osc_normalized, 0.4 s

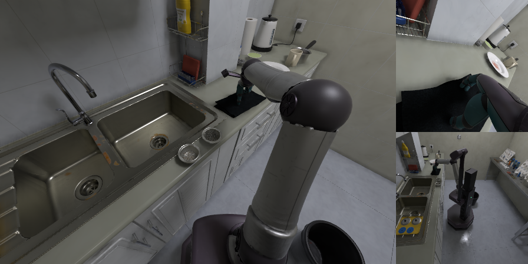R 686 -38 871, -1 -1 -100, 98 -19 0, 73, tips 15 3 125, 24 91 125, 6 90 125, -10 40 66, -22 39 60. Base. Head 2 48. Camera 21 156 1334, 67 2 -74, 4 -100 0

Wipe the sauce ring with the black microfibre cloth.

[0.000, 0.000, 0.000, 0.000, 0.000, 0.000, 0.90, 0.024, 0.221, -0.012, -0.004, -0.141, -0.014, -0.007, -0.135, -0.027, 0.000, 0.000, 0.000, 0.000, 0.000, 0.000, 0.000, 0.000, 0.000, 0.000, 0.000]
